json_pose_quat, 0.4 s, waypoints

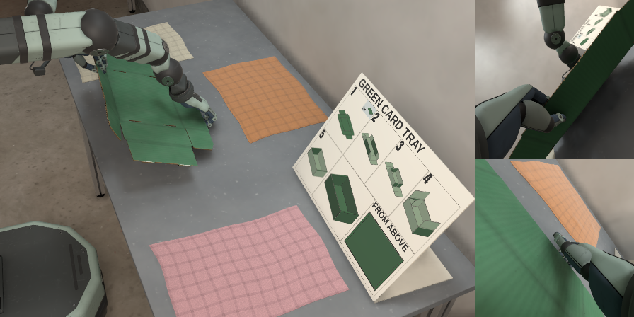R 593 -61 11, -21 -1 -98, 98 5 -21, 0, tips 54 80 67, 20 68 89, 4 70 93, -11 66 89. L 384 68 148, 52 -8 -85, -84 12 -53, 0, tips 12 -32 104, 17 -42 105, 5 -41 105, -11 -39 102. Base. Camera 317 -1219 982, 25 69 -68, 95 -32 2
{"right": {"position": [0.593, -0.061, 0.011], "rotation": [0.071, -0.686, -0.720, 0.076], "gripper": 0.000, "thumb": [0.054, 0.080, 0.067], "index": [0.020, 0.068, 0.089], "middle": [0.004, 0.070, 0.093], "ring": [-0.011, 0.066, 0.089]}, "left": {"position": [0.384, 0.068, 0.148], "rotation": [0.178, -0.629, 0.727, -0.210], "gripper": 0.000, "thumb": [0.012, -0.032, 0.104], "index": [0.017, -0.042, 0.105], "middle": [0.005, -0.041, 0.105], "ring": [-0.011, -0.039, 0.102]}, "base": [0.000, 0.000, 0.000]}

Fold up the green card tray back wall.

{"right": {"position": [0.596, -0.061, 0.010], "rotation": [0.071, -0.685, -0.721, 0.076], "thumb": [0.055, 0.081, 0.067], "index": [0.020, 0.069, 0.089], "middle": [0.004, 0.070, 0.094]}, "left": {"position": [0.383, 0.067, 0.120], "rotation": [0.158, -0.635, 0.731, -0.194], "thumb": [0.012, -0.066, 0.084], "index": [0.015, -0.017, 0.090], "middle": [0.004, -0.034, 0.102], "ring": [-0.009, -0.032, 0.099]}}
